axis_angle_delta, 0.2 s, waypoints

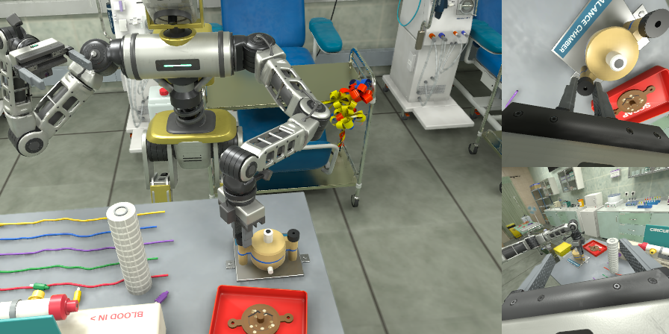R 326 -223 399, 65 75 -13, 75 -66 1, 110. L 549 159 91, 0 0 -100, 82 57 1, 26. Camera 1296 166 867, -79 2 -61, 3 100 -2

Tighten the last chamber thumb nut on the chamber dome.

right position: 0.0 0.0 0.0
left position: -0.1 0.0 0.0; rotation: -0.34 0.02 -0.94 0.8; gripper: 0.0
